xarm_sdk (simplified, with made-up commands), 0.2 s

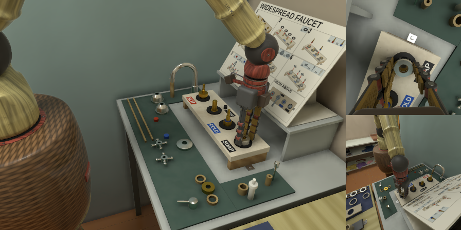R 679 48 80, -2 1 -100, -76 -64 1, 39. Camera 398 -597 599, 8 83 -55, 100 -10 -1
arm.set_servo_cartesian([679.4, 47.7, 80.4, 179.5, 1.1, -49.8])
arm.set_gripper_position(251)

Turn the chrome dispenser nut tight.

arm.set_servo_cartesian([679.4, 48.5, 81.1, 178.7, 1.0, -64.4])
arm.set_gripper_position(215)
